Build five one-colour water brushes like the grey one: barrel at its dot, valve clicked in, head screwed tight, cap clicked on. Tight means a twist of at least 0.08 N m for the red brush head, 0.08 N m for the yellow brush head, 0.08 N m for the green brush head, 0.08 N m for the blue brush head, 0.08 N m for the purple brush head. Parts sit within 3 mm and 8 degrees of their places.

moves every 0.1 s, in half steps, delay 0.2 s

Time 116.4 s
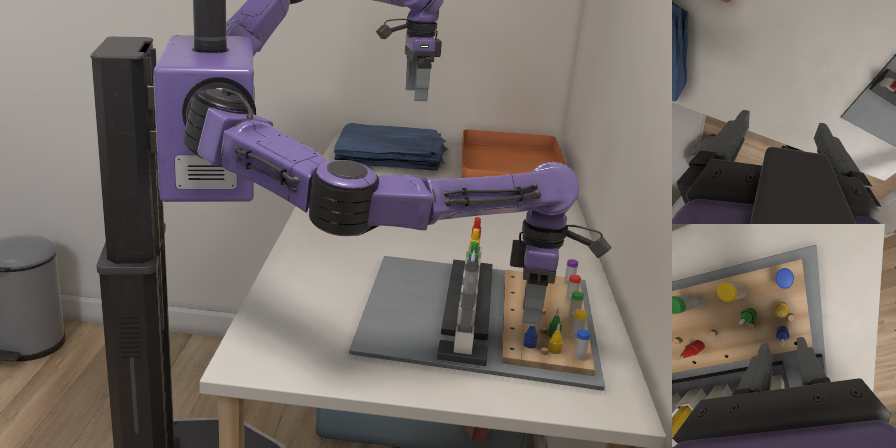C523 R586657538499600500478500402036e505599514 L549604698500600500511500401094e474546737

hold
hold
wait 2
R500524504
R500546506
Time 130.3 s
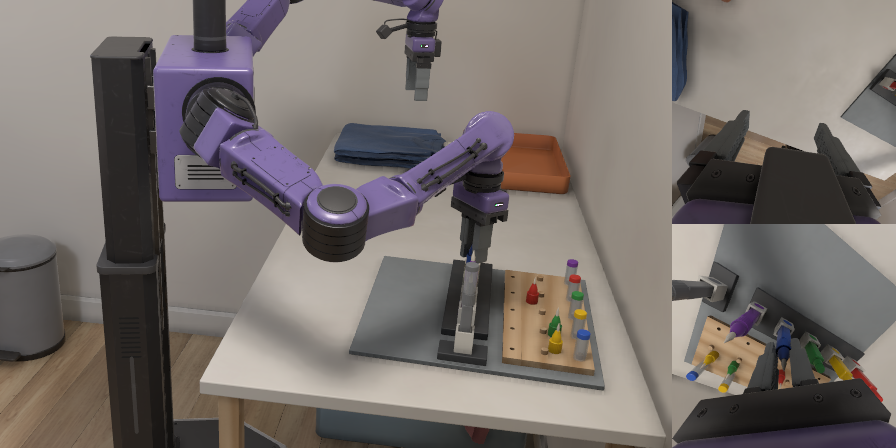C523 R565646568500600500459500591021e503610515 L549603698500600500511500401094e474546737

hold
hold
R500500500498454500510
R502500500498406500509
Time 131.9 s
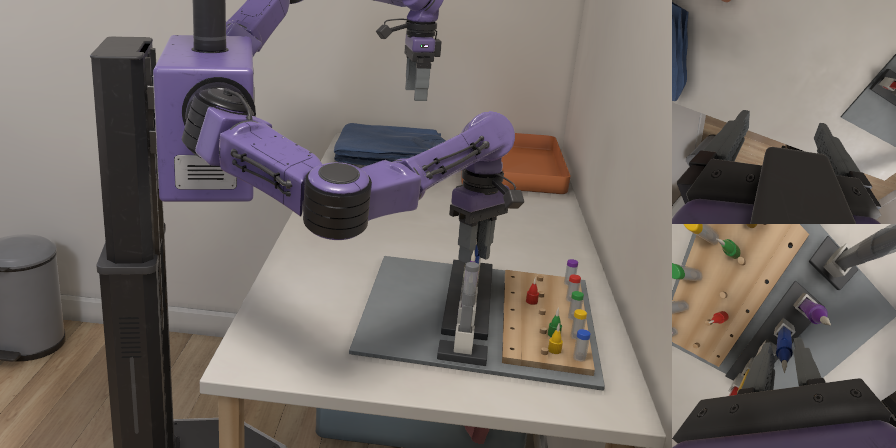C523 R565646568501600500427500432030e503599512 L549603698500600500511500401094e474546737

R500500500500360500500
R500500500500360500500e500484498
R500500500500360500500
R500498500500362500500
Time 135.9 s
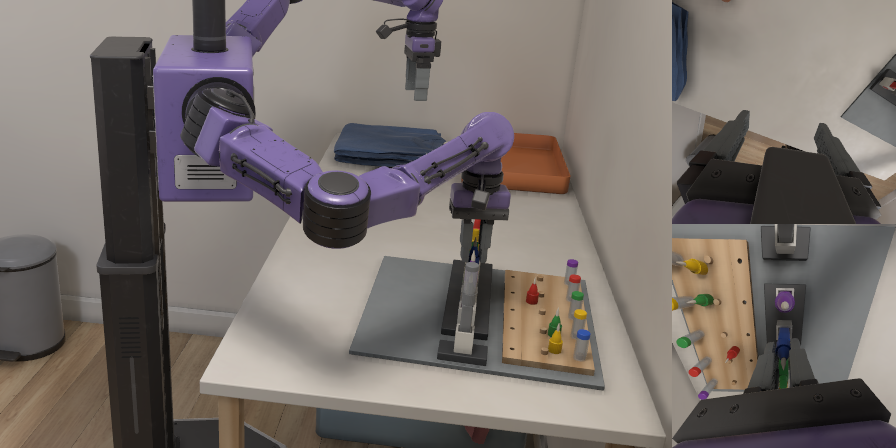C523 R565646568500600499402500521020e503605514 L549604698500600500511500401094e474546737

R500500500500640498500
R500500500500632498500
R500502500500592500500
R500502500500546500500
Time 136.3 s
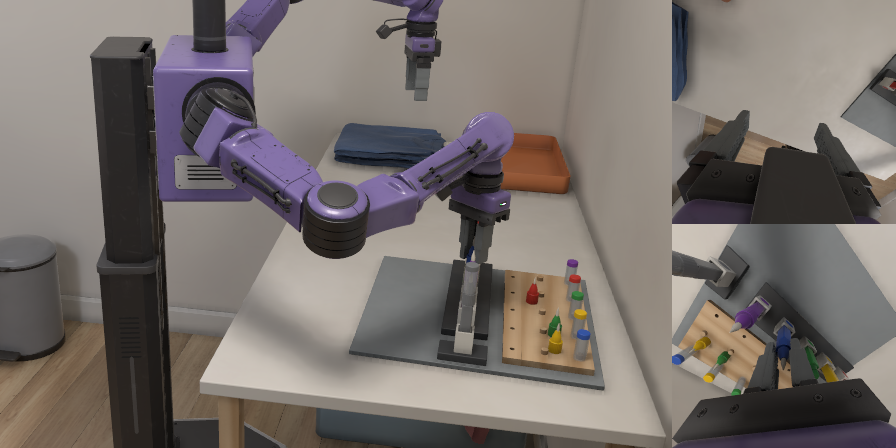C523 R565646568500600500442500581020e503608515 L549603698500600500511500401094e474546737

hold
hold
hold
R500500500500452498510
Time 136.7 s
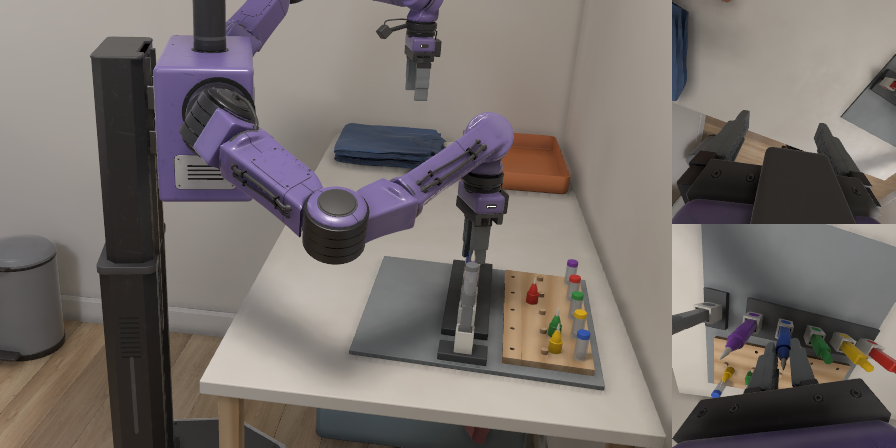C523 R565646568500600500479500598020e503610516 L549603698500600500511500401094e474546737

R500500500500404498509
R500500500500366500500e500476490
R500498500500358500500
R500498500500356500500
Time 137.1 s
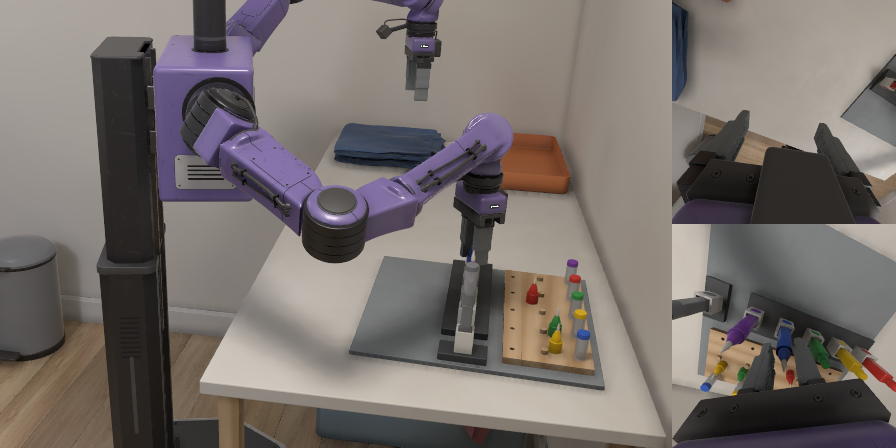C523 R565646568501600500448501585029e503608514 L549604698500600500511500401094e474546737

R500498500500356500500
R500500500498356500500
R500500500498356500500e502478496
R500500500498356500500
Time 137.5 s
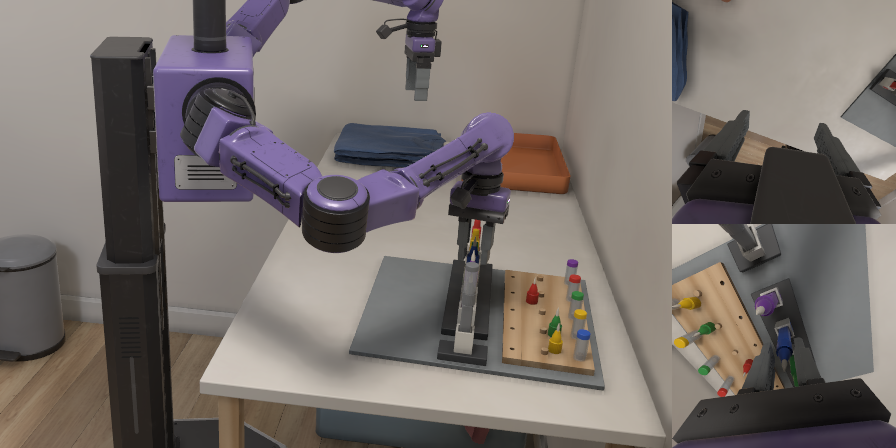C523 R565646568501600500403501526029e503604513 L549604698500600500511500401094e474547737

R500500500500356500500
R500500500500356500500
R500500500500356500500e500480496
R500498500498356500500
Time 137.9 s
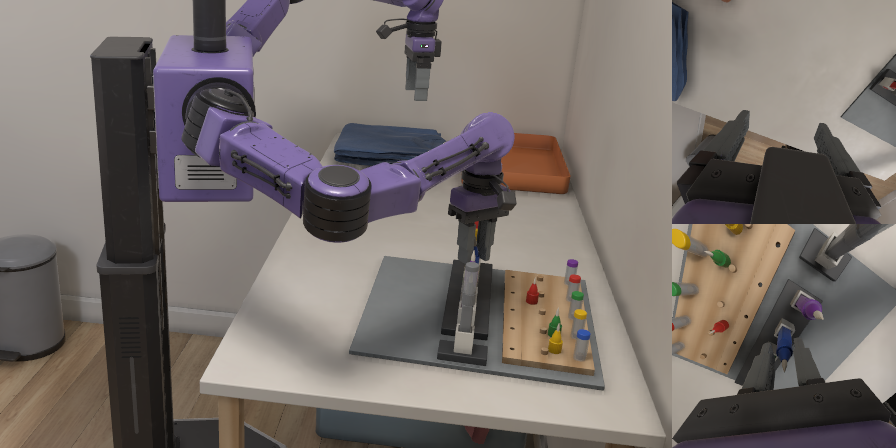C523 R565646568500600500418500443029e503600512 L549603698500600500511500401094e474546737

R500498500498356500500
R500500500500356500500e500484498
R500500500500356500500
R500500500500356500500
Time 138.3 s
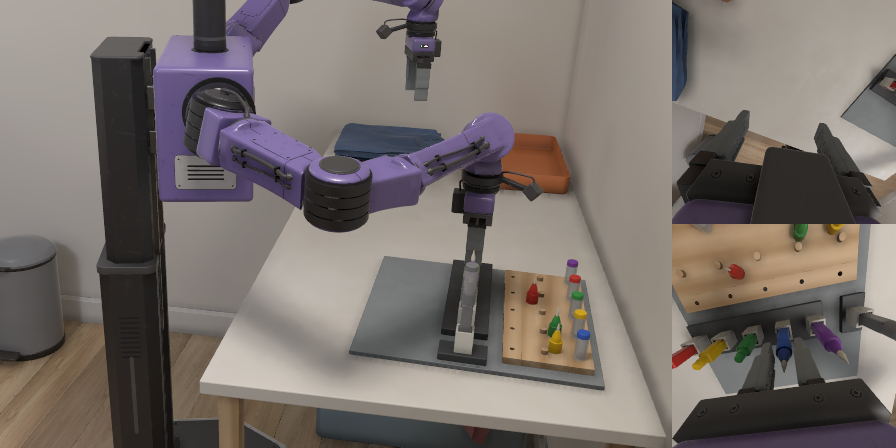C523 R565646568501600499490499400029e503596512 L549603698500600500511500401094e474546737

R500500498498356500500
R500498500500356500500e500484498
R500498500500372500471
R500500500500452500500
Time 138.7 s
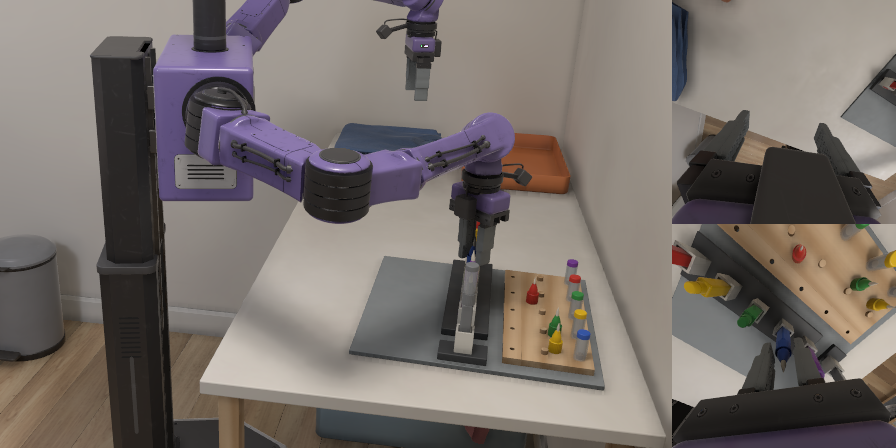C523 R565646568501600500570499428029e503593512 L549603698500600500511500401094e474546737

R500500500500544500500
R500500500500614500500e500518502
R500500500500638500500
R500500500502644500500
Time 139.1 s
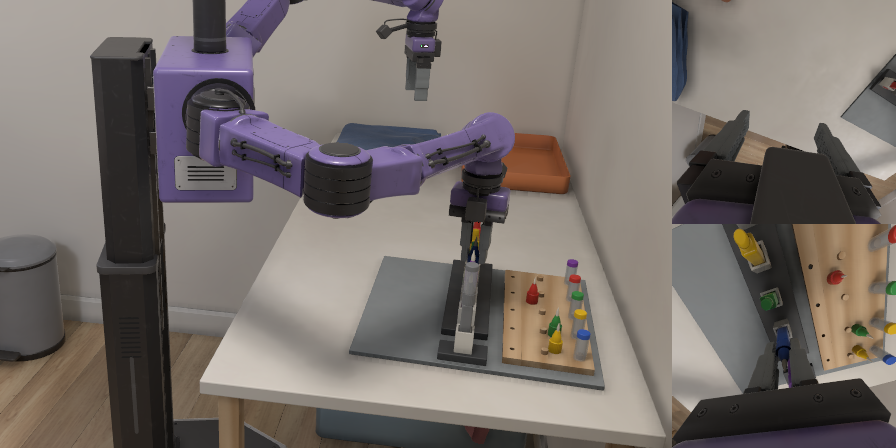C523 R565646568501600500588499453020e503592511 L549603698500600500511500401094e474547737

R500502500502644500500
R500500500502644500500
R500500500500640500500e500524504
R500500502500628500500
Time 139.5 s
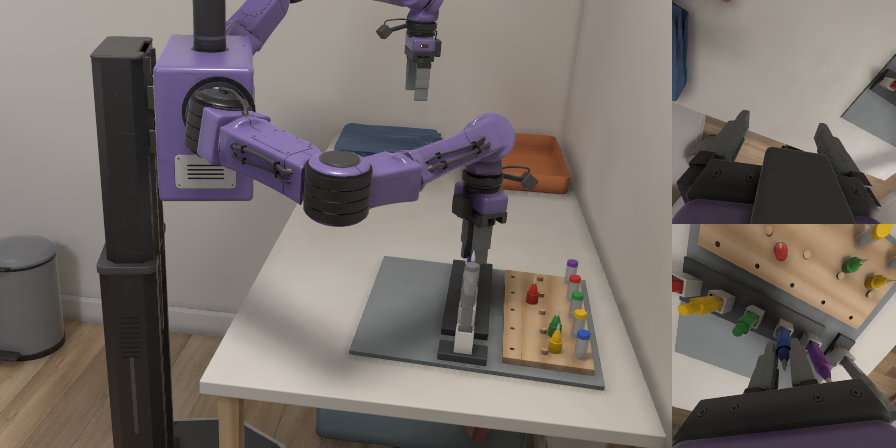C523 R565646568501600500522500402020e503595512 L549603698500600500511500401094e474546737

R500500502500614498500
R500500500502602498500
R500500500502596498500
R500500500502596500500
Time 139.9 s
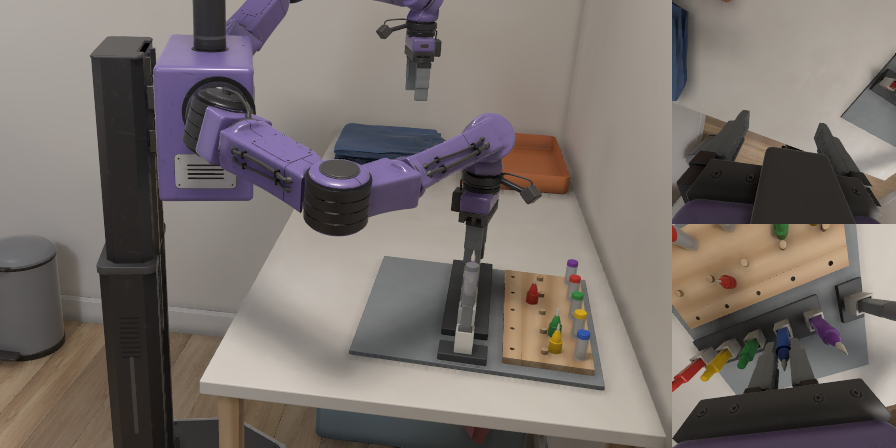C523 R565646568500600499455499410020e503598512 L549603698500600500511500401094e474546737

R502500502500596500500
R502500502500598500500
R500500500500476500500
hold
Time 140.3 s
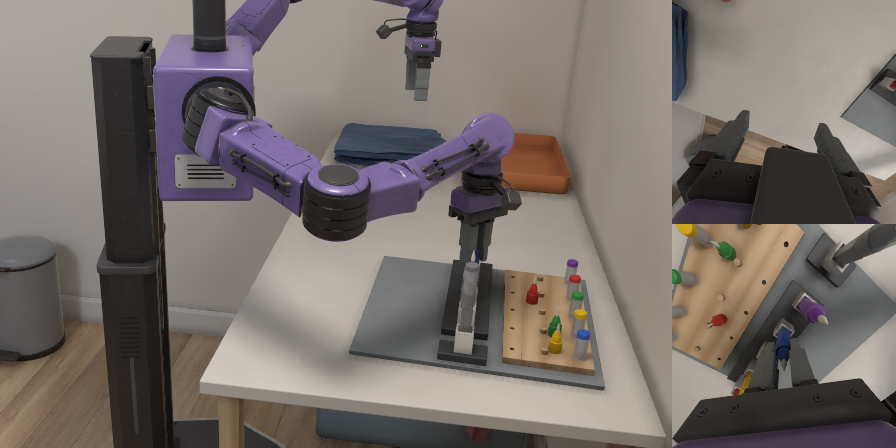C523 R565646568500600500414500450020e503600513 L549603698500600500511500401094e474546737

hold
hold
hold
R500500500500500500516
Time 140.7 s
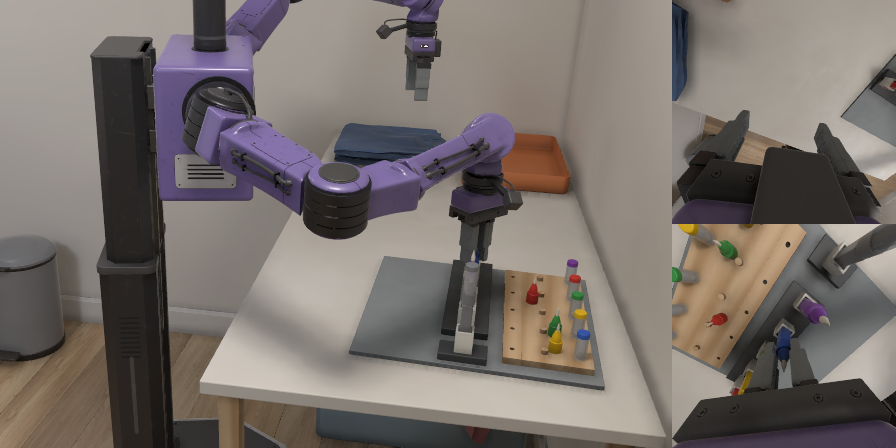C523 R565646568500600500419500441020e503599512 L549604698500600500511500401094e474546737

hold
hold
hold
R500494498500496500500
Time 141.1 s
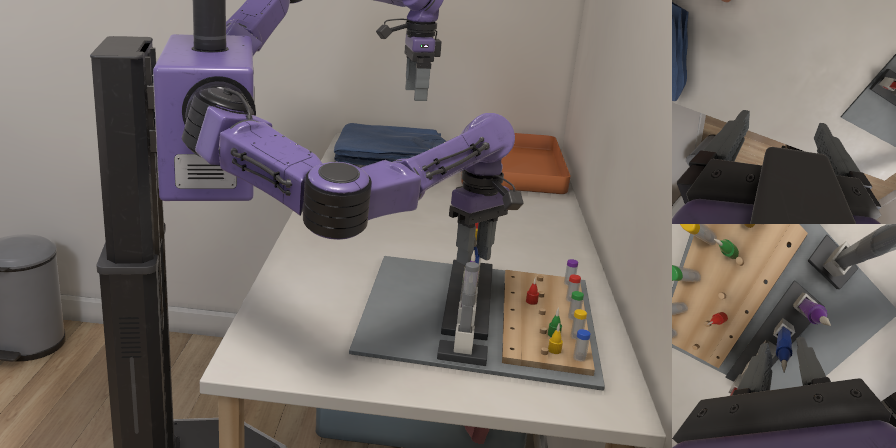C523 R565646568500600500419500441036e503599512 L549603698500600500511500401094e474546737

R504480496500488500500
R516464490500476500500
R537452477500460500500
R561458464500446500500
R583484450500434500500
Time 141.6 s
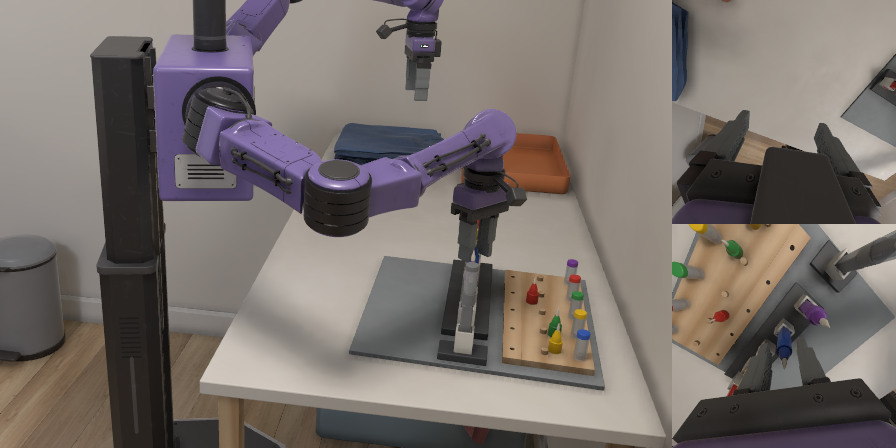C523 R566644568500600500423500436036e503598512 L549603698500600500511500401094e474546737

R596516441500430500500e531496533
R600548437500428500500
R596568439500430498500
R588580443500436498500
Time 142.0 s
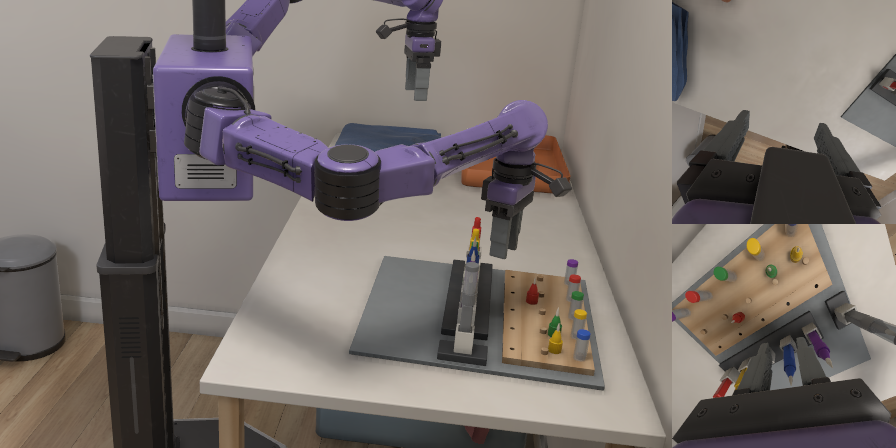C523 R579640560500600500450500413036e508593516 L549603698500600500511500401094e474546737

R577576452500448498500
R557564464498464498500
R537544477498480498500
R518524489
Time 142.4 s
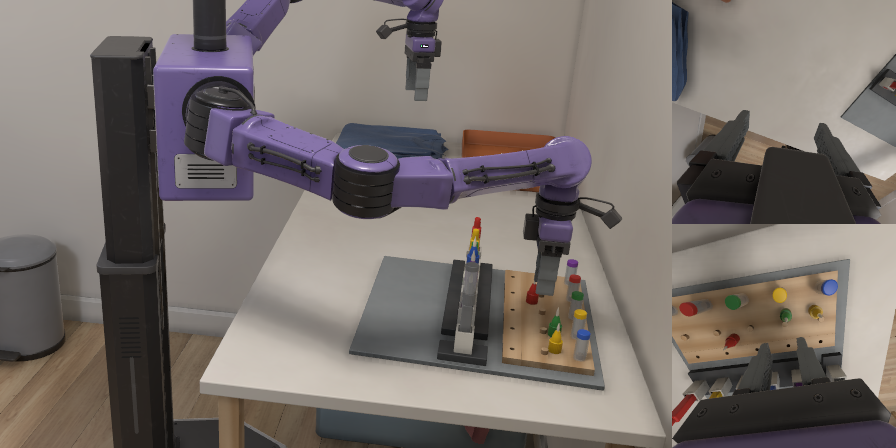C523 R594652550499600500487500401036e514596525 L549603698500600500511500401094e474546737

R506510496500498498500
hold
hold
hold
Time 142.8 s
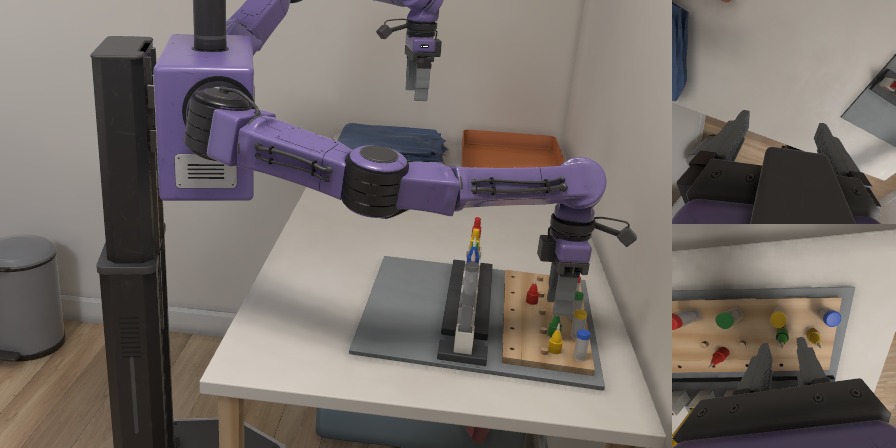C523 R599657547500600500496500400036e517598530 L549604698500600500511500401094e474546737

hold
R500500500
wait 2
R502524504500498500500
R502548506
R502562506
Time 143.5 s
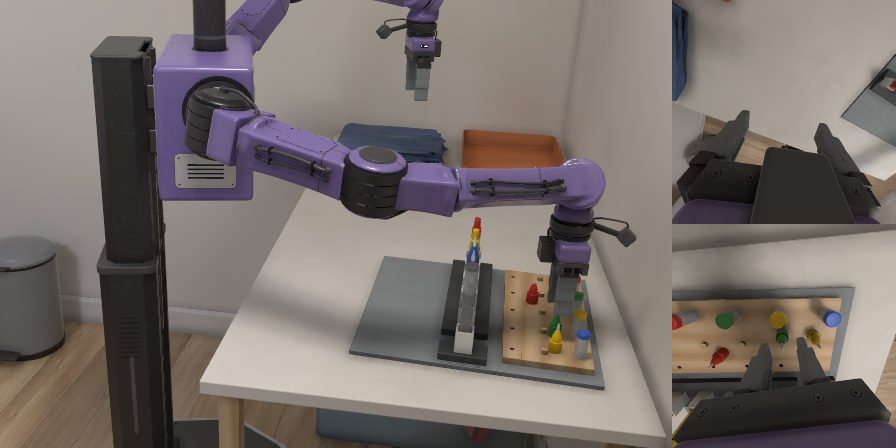C523 R599658547500600500496500400036e517598530 L549603698500600500511500401094e475546737

R500554502
R500534502
R498518500500500500464
R500504500
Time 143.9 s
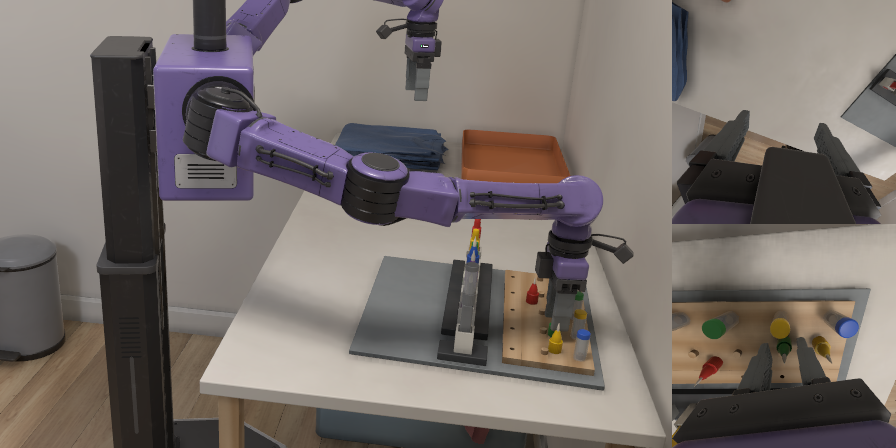C523 R599666548500600500497500400036e518602532 L549604698500600500511500401094e475546737

hold
hold
R500496500
R500482500
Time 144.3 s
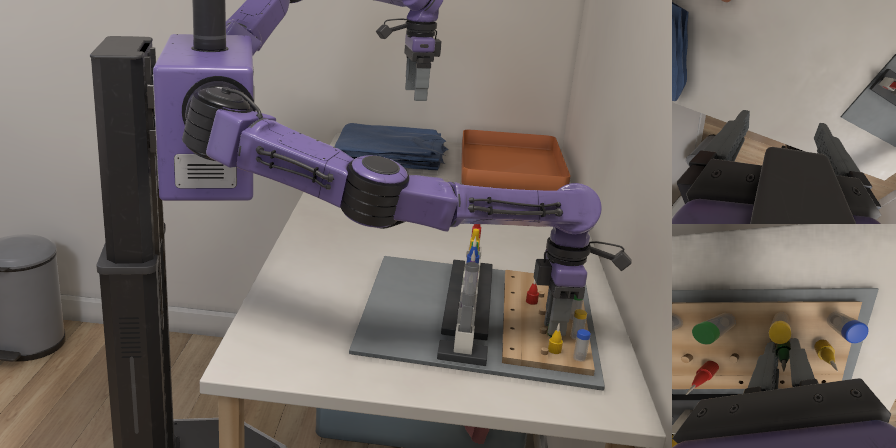C523 R599668548500600500497500400020e518603532 L549603698500600500511500401094e475546737

R500466500500498500500
R498460502500484500500
R494462504500464500500
R488458512500430500500
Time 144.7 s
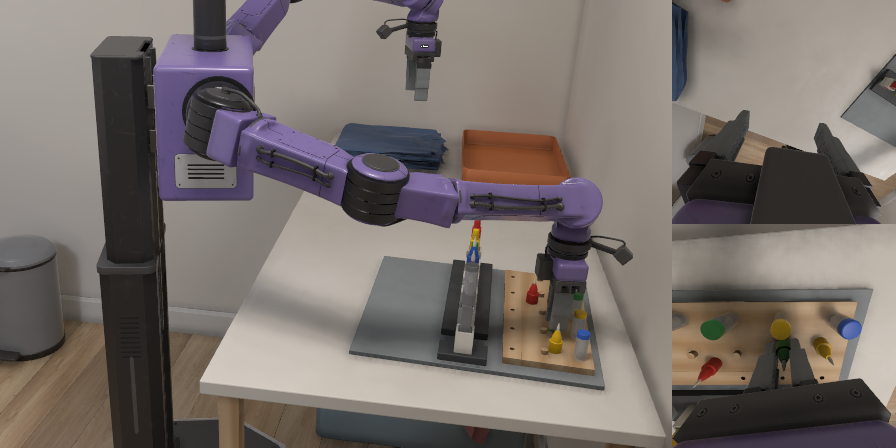C523 R599665548500600500497500400020e518601532 L549603698500600500511500401094e475546737

R481450521500400500500
R473444533500376500500e487472472
R463444541500366502500e485470472
R457448547500362502500e485474474
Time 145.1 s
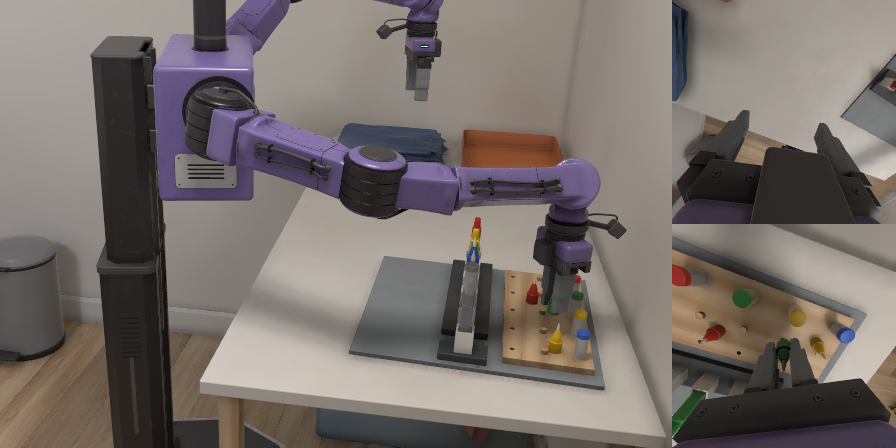C523 R597657550501600500540500408020e517597529 L549604698500600500511500401094e475546737

R454454551500360502500
R452462555500360502500
R450466556500360502500
R450468558500360502500
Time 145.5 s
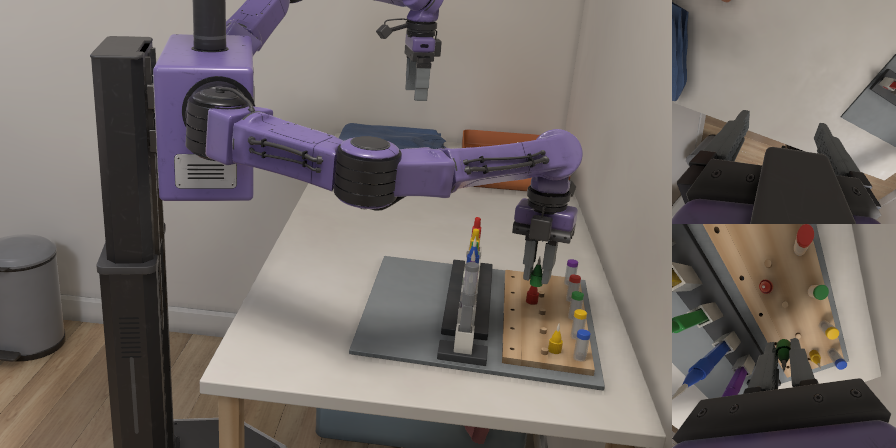C523 R589648560500600500598499478020e513591523 L549603698500600500511500401094e475546737

R448472560500360502500
R448476562500360502500e494478494
R446480560500362502500e496482496
R446482562500370502500e498488498
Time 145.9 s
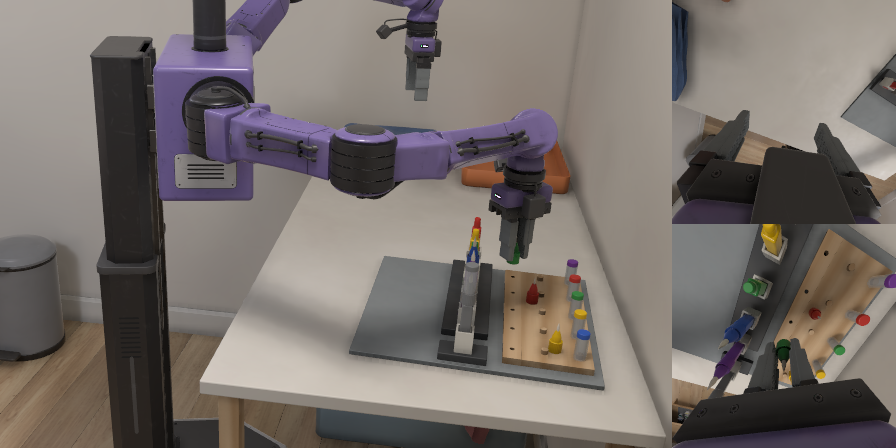C523 R581643569500600499587500550020e512587521 L549604698500600500511500401094e475546737

R446486562500386502500
R454492553500416500500
R463498541502446500500
R479498523502474500500
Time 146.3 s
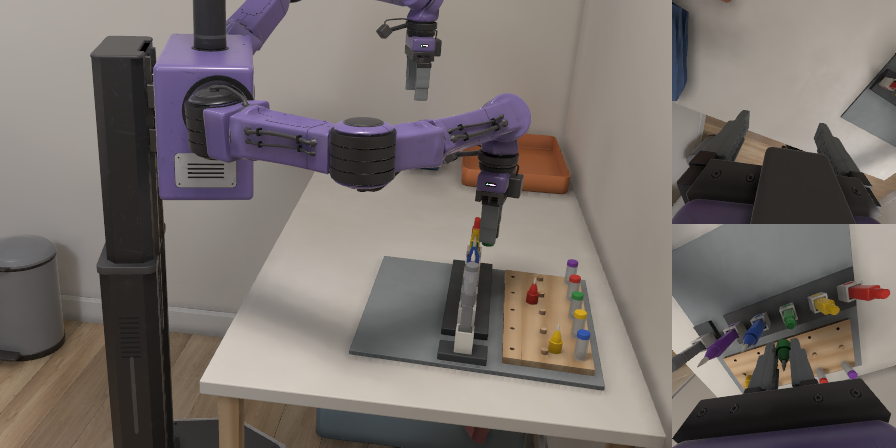C523 R571640580500600499523501597020e512584521 L549603698500600500511500401094e475546737

R490500510
hold
hold
hold
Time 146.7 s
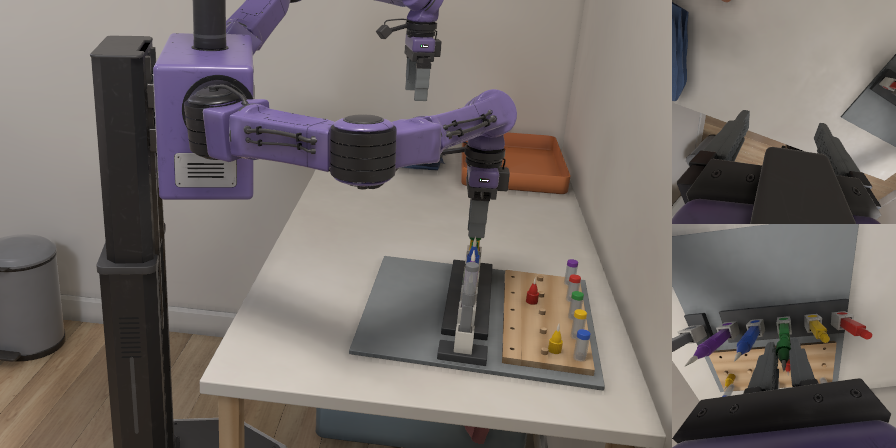C523 R568640583500600500512500599020e512583521 L549604698500600500511500401094e475546737

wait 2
R500504500
R502510502498500500500
R502516502
R502520502
R500522500500500498500
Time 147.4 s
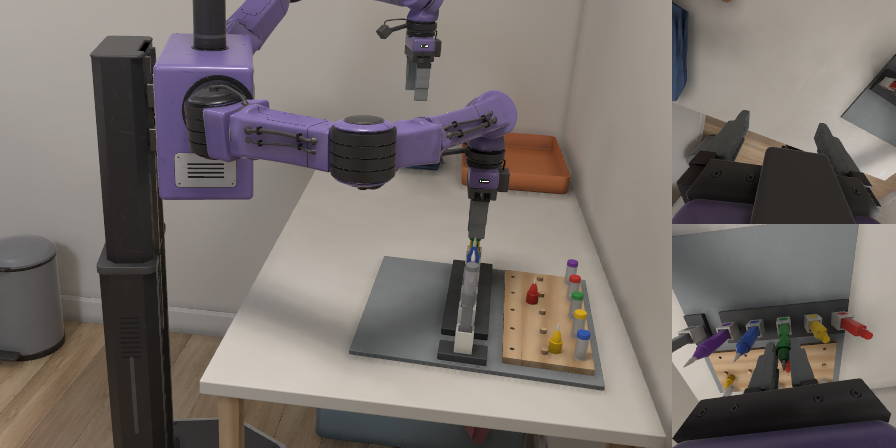C523 R568641583500600500512500599020e512584521 L549603698500600500511500401094e475546737

R500522500500508498500
R498516498500546498500
R500510500502592500500
R500504500502626500500
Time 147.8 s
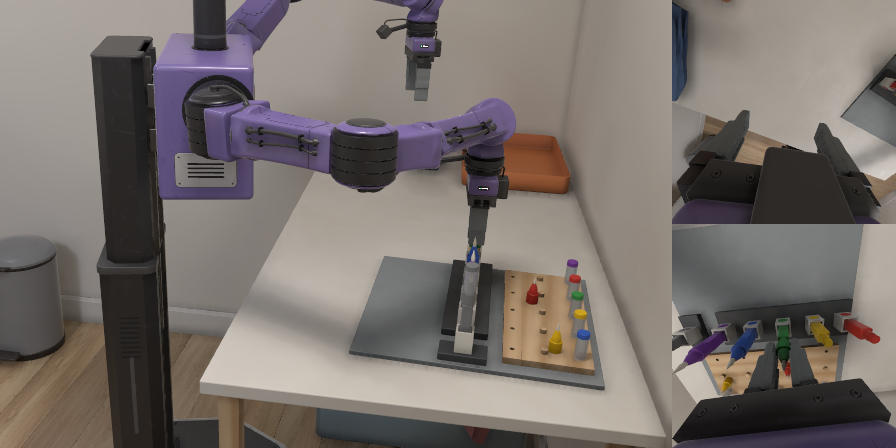C523 R569644584501600499513501599020e512585521 L549604698500600500511500401094e475546737

R502504500502638500500e500522498
R500504500500638500500
R500504500500640498500
R500504500500640498500e498526500 Le500498500
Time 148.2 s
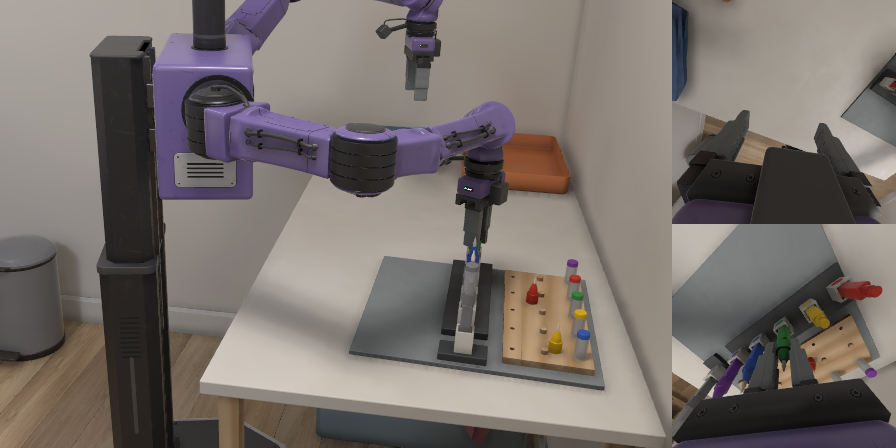C523 R568645584500600499568500573020e512587521 L549603698500600500511500401094e475546737

R500504500502640498500
R502504500502640498500
R502504500502640498500
R502504500502640498500
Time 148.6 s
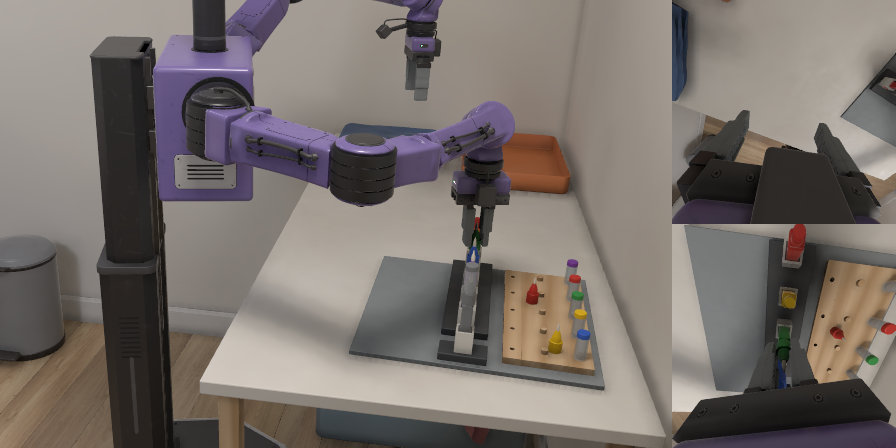C523 R568645584500600499600500498020e512591521 L549603698500600500511500401094e474546737

R502504500500640498500e500528504
R502504500500640500500
R502504500500640500500
R502504500502640498500
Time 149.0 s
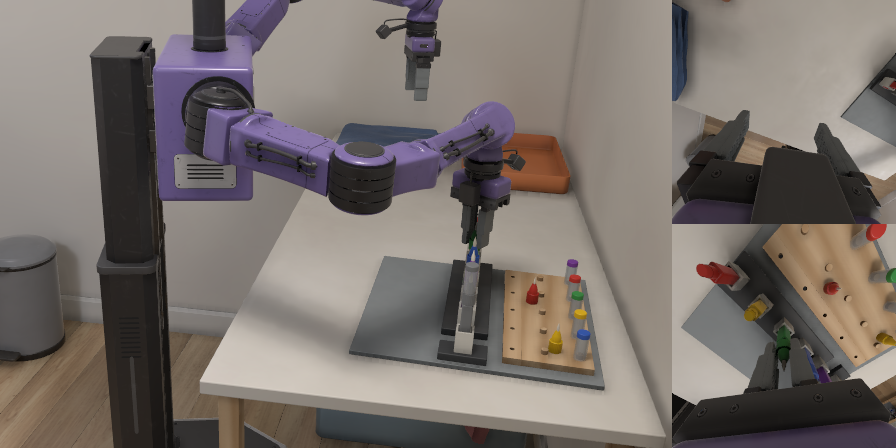C523 R568645584500600499558499418020e512596522 L549603698500600500511500401094e474546737

R500504500500640498500
R500504500500640498500e496532504
R500504500502640498500
R502504500502640500500
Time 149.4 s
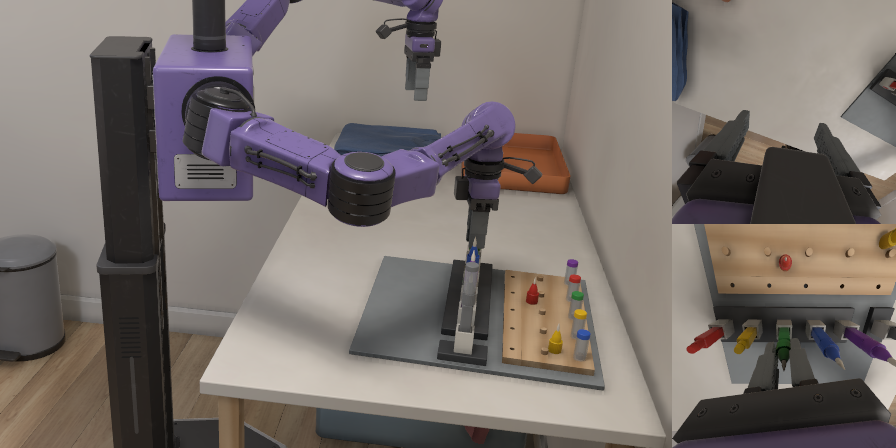C523 R568645584500600499478500402020e512600522 L549603698500600500511500401094e474546737

R502504500502640500500
R502504500500640500500
R500504500500642498500e496536510
R502504500500642498500
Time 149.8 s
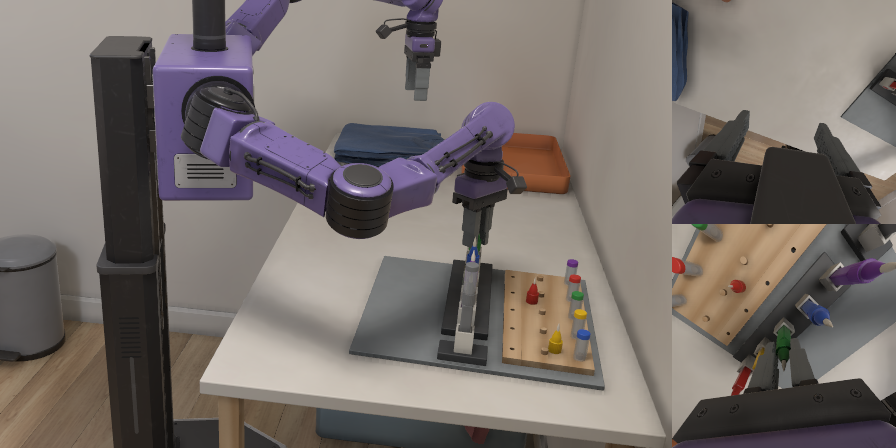C523 R568645584500600500418500442020e512604523 L549603698500600500511500401094e475546737

R502504500502640498500
R502504500502640498500
R502504500502640498500e496524508
R502504500500640498500
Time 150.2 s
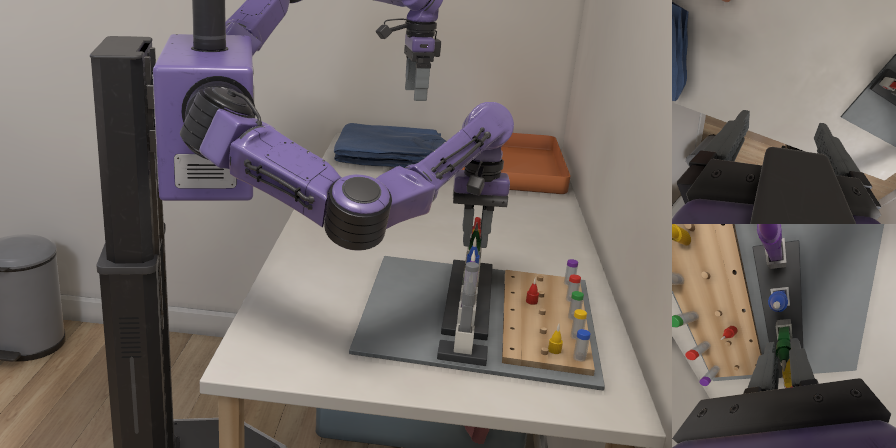C523 R568646584500600499403501523020e511609525 L549603698500600500511500401094e474546737

R502504500502640500500
R502504500502638498500
R502504500502632498500e493552528
R500504500500594500500
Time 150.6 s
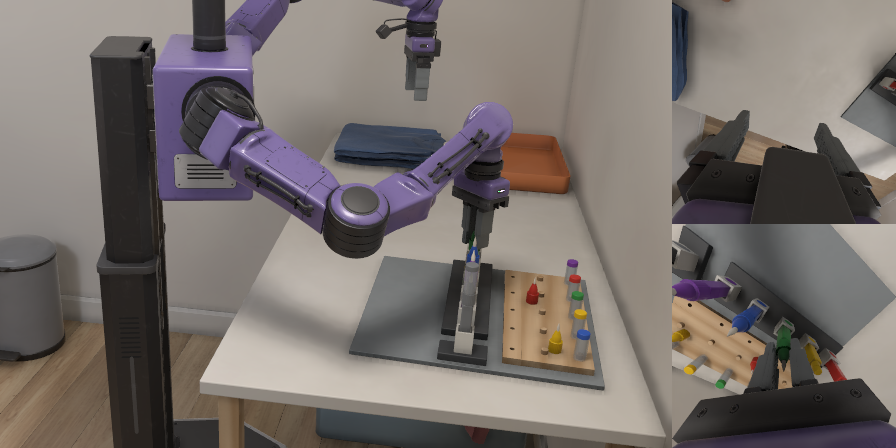C523 R568646584501600499451501587020e511613527 L549603698500600500511500401094e474546737

R500504500502552500500
hold
hold
R500504500500500500500
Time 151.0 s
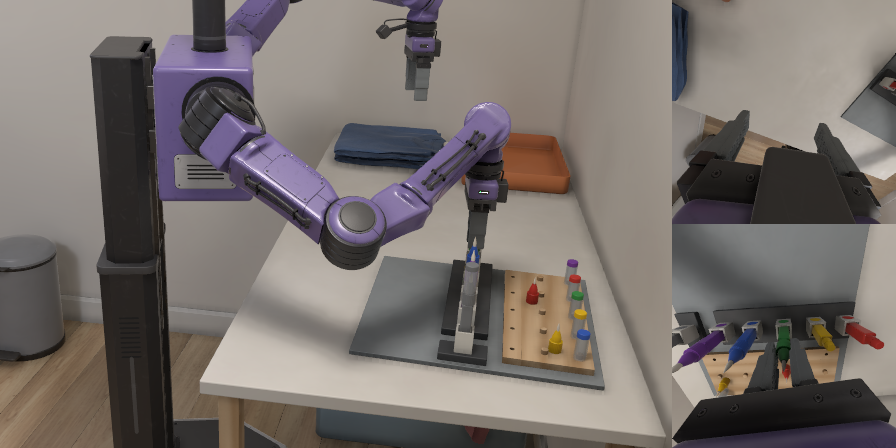C523 R569646584501600500511500599020e510620531 L549603698500600500511500401094e474546737

R502504500500494500510
R502502500498456502509
R502500500498410502500
R500494500500374500500
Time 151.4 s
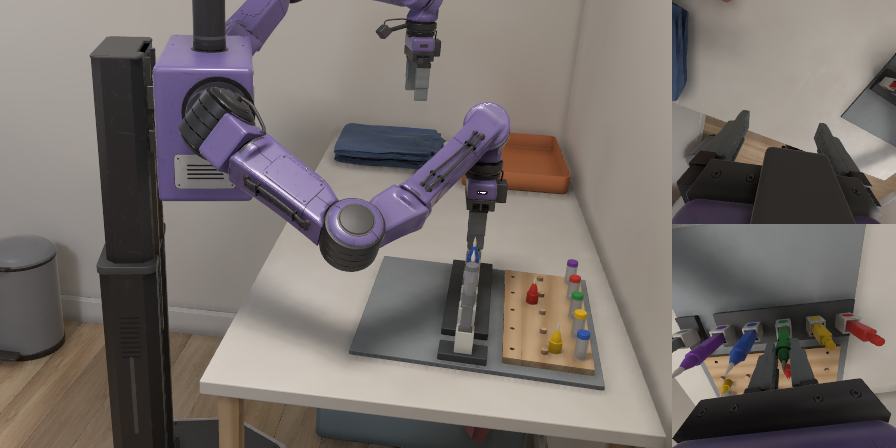C523 R568646584501600500511500599030e510620531 L549603698500600500511500401094e474546737

R498496500500362500500e505450472
R498498500500360500500
R500498500498360502500
R500500500500358502500
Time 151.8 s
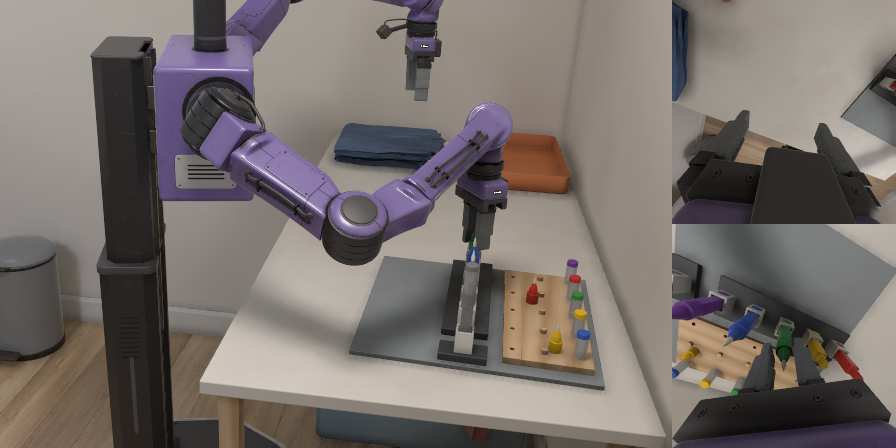C523 R569646584501600499451501587029e511615528 L549603698500600500511500401094e474546737

R500500500500358502500
R500500500500358500500
R500498500500358500500
R500498500500358500500
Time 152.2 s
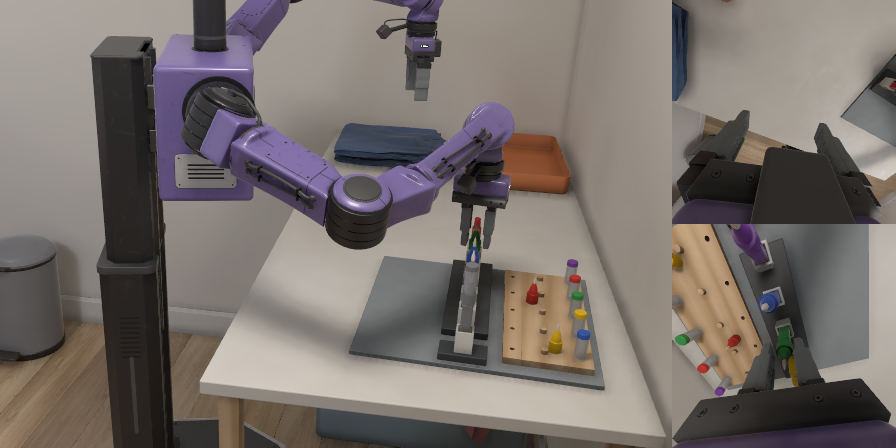C523 R569646584500600499400500510029e512606524 L549604698500600500511500401094e474546737

R500500498500358500500
R500500500500360500500
R500500500498358500500e502478496
R500498500498358500500
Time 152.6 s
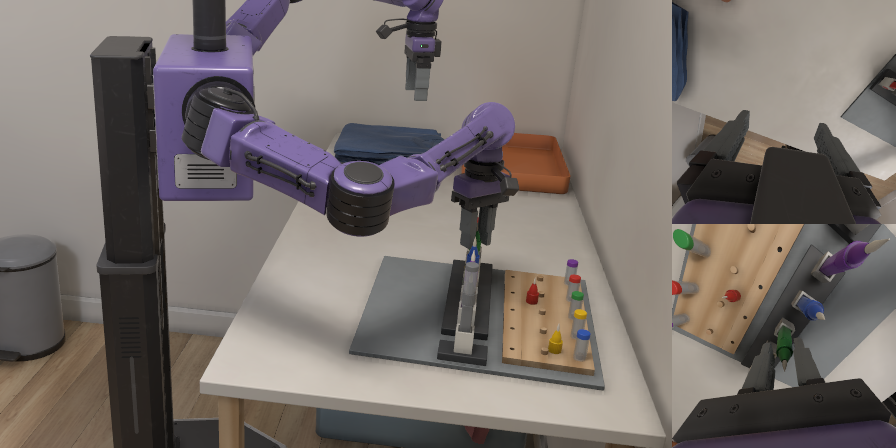C523 R569646584501600500427500431029e512600522 L549604698500600500511500401094e474546737

R500500500498358500500
R500498500500358502500
R500500500500358502500
R500500500500358502500e502480500
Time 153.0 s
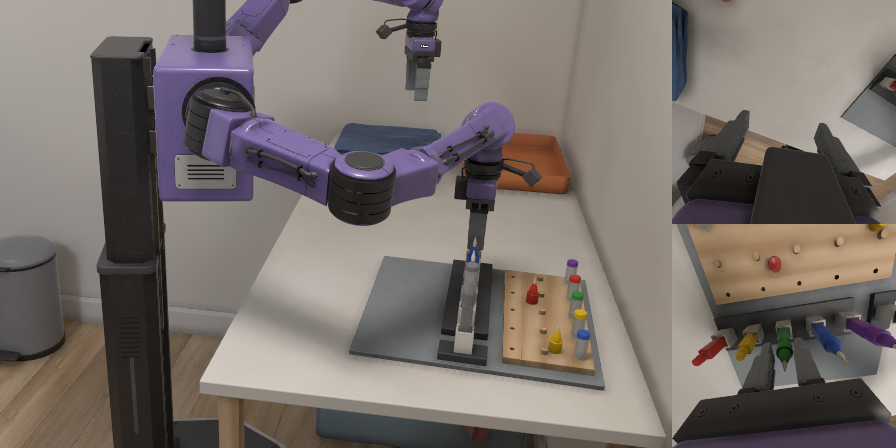C523 R569646584501600499494499400029e512597522 L549604698500600500511500401094e474546737

R498500500500358500500
R498500500500358500500
R500498500500358500500
R500500500498358500500e502484502
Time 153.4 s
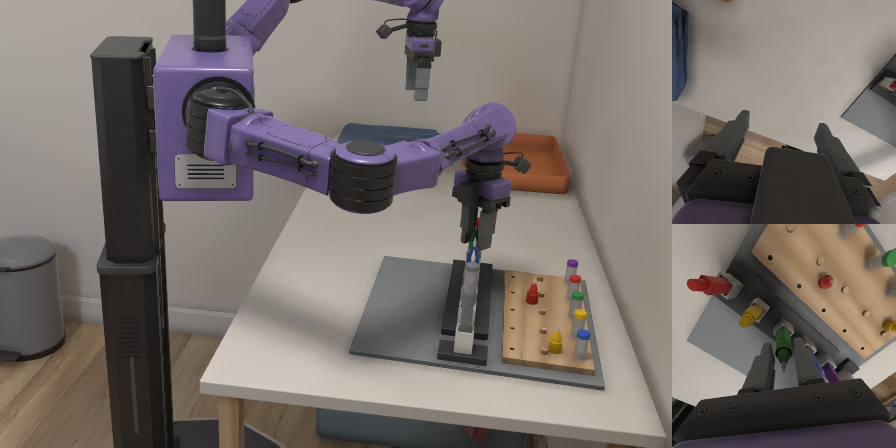C523 R569646584500600500578499438029e512592521 L549603698500600500511500401094e474546737

R500500500498358500500
R500500500498358500500
R500500500500358502500
R500500500500358502500
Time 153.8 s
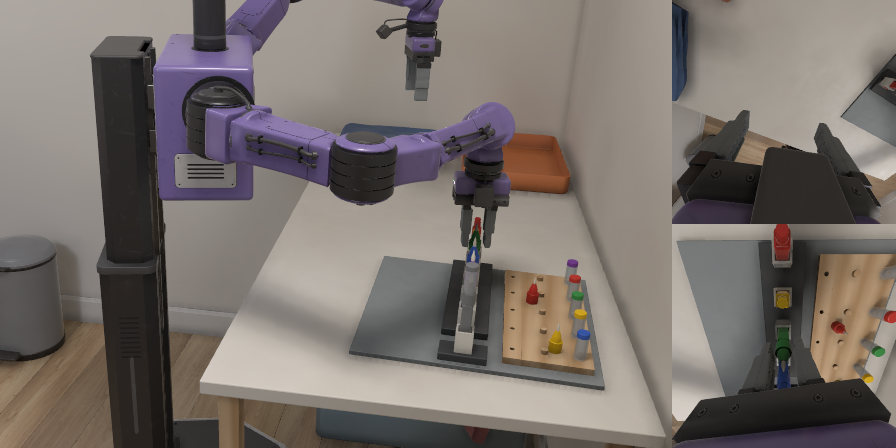C523 R569646584501600499598499518029e512589521 L549603698500600500511500401094e475546737

R500500500500358502500
R500498500498358500500e502486504
R500498500498370500471
R498500500500444500500
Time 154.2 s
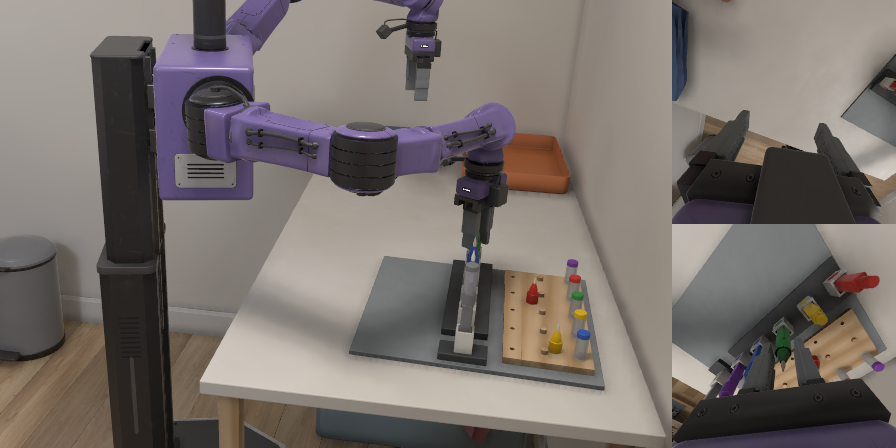C523 R569646584501600500559500580029e512585521 L549604698500600500511500401094e475546737

R500500500500536500500
R500500500500610500500
R500500500500638500500
R500500500502642500500e500524496
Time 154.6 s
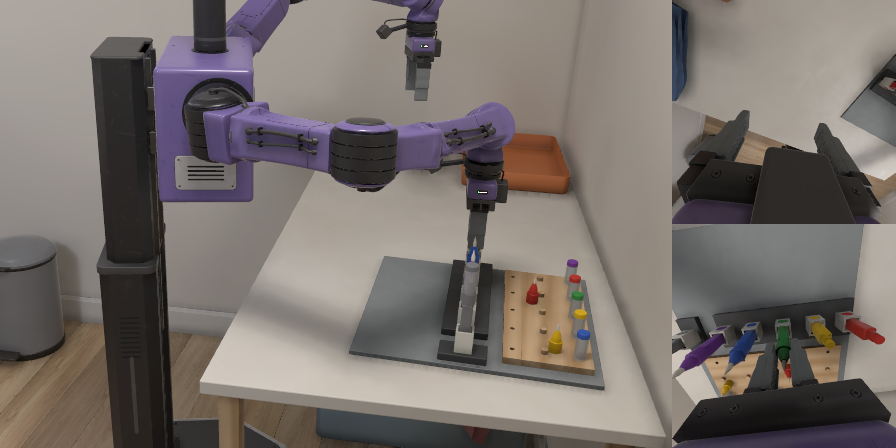C523 R569646584501600500529500596021e512585522 L549603698500600500511500401094e474547737

R500500500502642498500
R500500500502642498500
R500500500502642498500
R500500500502642500500
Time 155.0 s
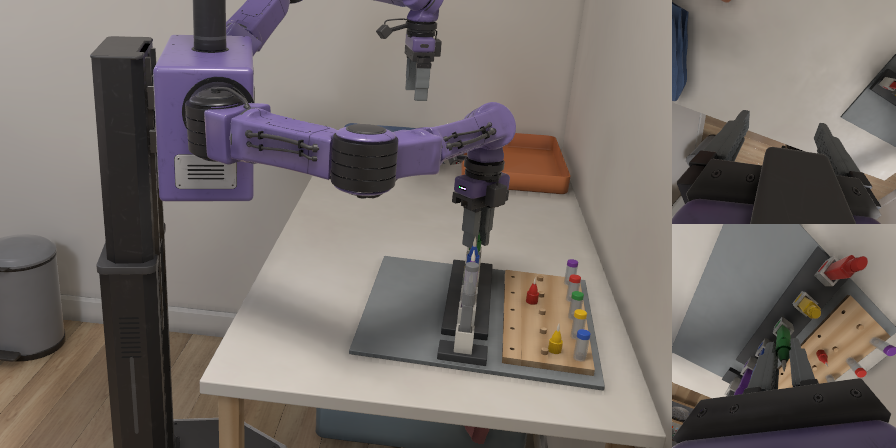C523 R569646584500600499586500551021e512588521 L549603698500600500511500401094e474546737

R500500502502642500500e500528502
R500500502500642498500
R500500502500642498500
R500502500500642498500
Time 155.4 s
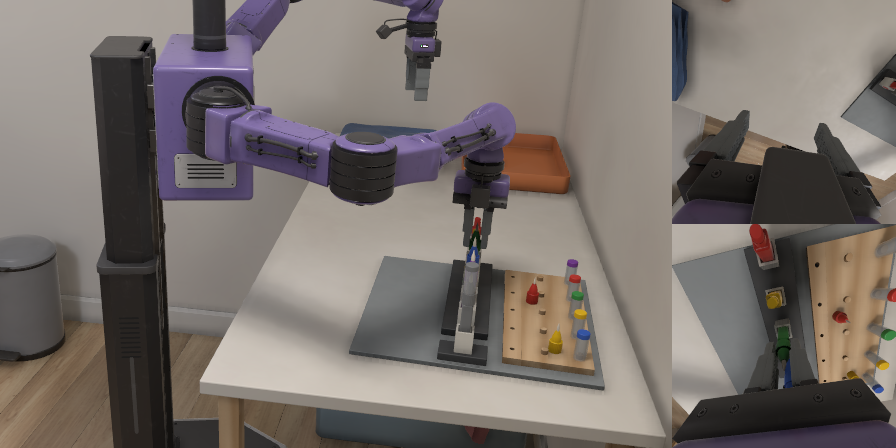C523 R569646584500600500591500458021e512592521 L549603698500600500511500401094e475546737

R500502500502642498500
R500502500502642498500
R500500500502640498500e498528502
R502500500500614500500
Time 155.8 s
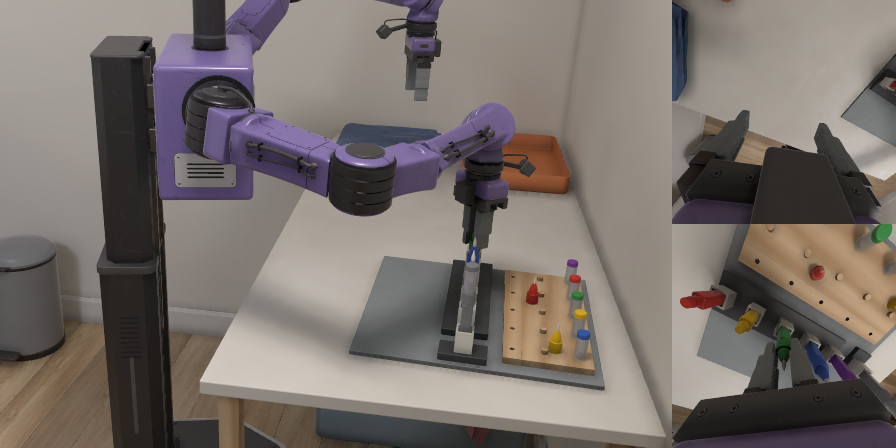C523 R568646584500600499538499407021e512595522 L549603698500600500511500401094e475546737

R502500500500584500500
R502500500500558500500
R500500500500548498500
R500500500500546498500
